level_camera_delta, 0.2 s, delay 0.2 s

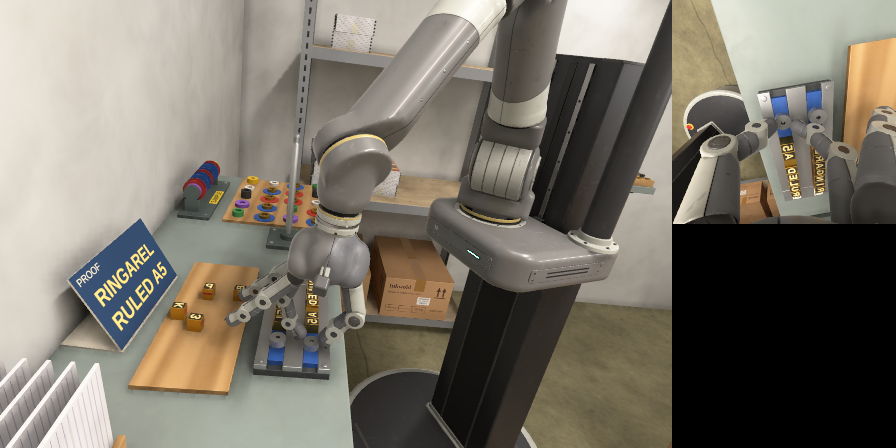R 17 408 532, -7 100 2, -98 -8 17, 17, tips 0 -21 176, 30 117 164, 0 19 178, -30 121 160. Base. Camera 463, 5 39 92, 99 -13 0

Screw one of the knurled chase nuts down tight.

R501500501500408500497t500502500i500508493m500498500r500504496 B500500500
